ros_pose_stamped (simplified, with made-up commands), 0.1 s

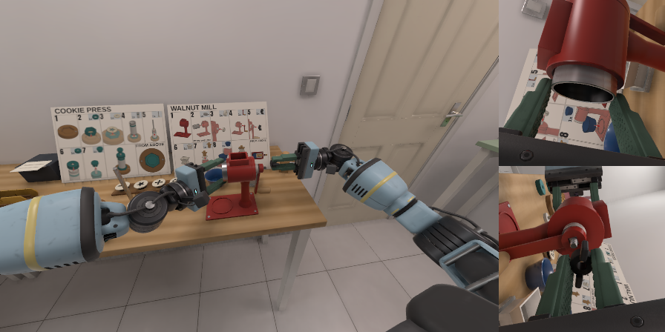R 585 -252 156, 19 98 0, -1 0 100, 19. L 608 -83 149, 56 -82 -8, -12 1 -99, 58. Base. Camera 204 -29 434, 78 -28 -55, -34 -94 0
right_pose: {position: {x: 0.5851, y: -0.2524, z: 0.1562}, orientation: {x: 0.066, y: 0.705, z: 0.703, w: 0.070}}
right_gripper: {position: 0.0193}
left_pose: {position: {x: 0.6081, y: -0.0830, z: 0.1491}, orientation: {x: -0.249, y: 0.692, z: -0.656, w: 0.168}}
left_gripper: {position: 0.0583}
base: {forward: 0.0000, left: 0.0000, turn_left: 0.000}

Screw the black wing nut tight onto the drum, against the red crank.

right_pose: {position: {x: 0.5853, y: -0.2498, z: 0.1559}, orientation: {x: 0.066, y: 0.704, z: 0.703, w: 0.072}}
right_gripper: {position: 0.0004}
left_pose: {position: {x: 0.6069, y: -0.0867, z: 0.1493}, orientation: {x: -0.247, y: 0.692, z: -0.658, w: 0.166}}
left_gripper: {position: 0.0483}
base: {forward: 0.0000, left: -0.0001, turn_left: 0.000}
